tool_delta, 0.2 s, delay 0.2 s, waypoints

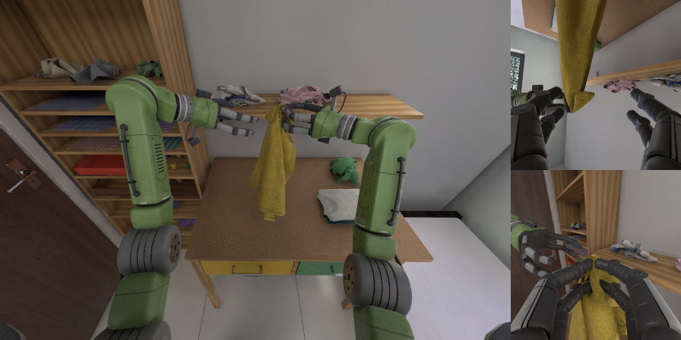R 87 218 503, -81 5 59, 59 -1 81, 0, tips 18 -10 145, 18 5 143, -18 8 144, -18 -7 144. L -44 228 497, 75 39 53, -58 1 81, 100, tips 19 58 146, 18 -58 147, -18 -58 147, -18 58 146. Base. Head 0 40. Camera 1548, 0 65 76, 100 0 0

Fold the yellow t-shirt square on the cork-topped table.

R500500500t500521488i500472483m500471482r500529482 L500500500500500500501t500500500i500500500m500500500r500500500 B500500500 E500501
